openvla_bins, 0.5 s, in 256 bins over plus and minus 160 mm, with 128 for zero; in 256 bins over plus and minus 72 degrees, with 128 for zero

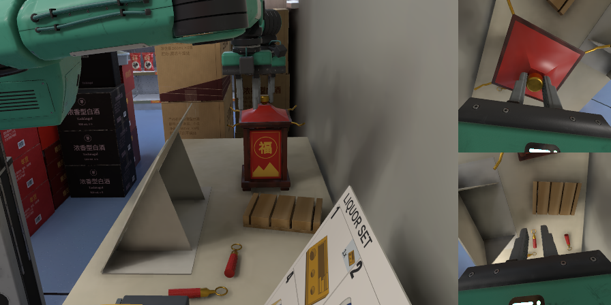R 45 -115 961, 4 94 34, 100 -2 -6, 22. L 101 -156 1172, 3 94 34, -97 10 -20, 27. Base. Camera 528, -4 -94 -35

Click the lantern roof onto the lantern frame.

128 128 128 128 128 128 51 128 146 134 128 128 128 0 128 128 128
